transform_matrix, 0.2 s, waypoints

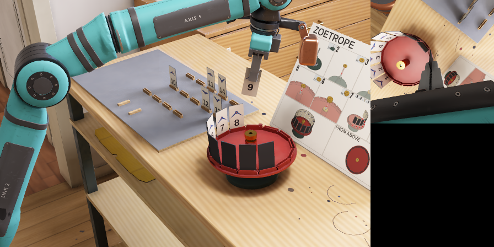R 809 -122 213, -17 11 -98, 54 84 0, 1. Camera 177 -1332 888, 30 81 -51, 92 -39 -8
matrix: -0.825 0.538 -0.174 0.809 0.526 0.843 0.115 -0.122 0.209 0.003 -0.978 0.213; gripper: 0.001

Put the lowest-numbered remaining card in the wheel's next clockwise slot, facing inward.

matrix: -0.834 0.523 -0.178 0.812 0.511 0.852 0.113 -0.143 0.210 0.003 -0.978 0.213; gripper: 0.000
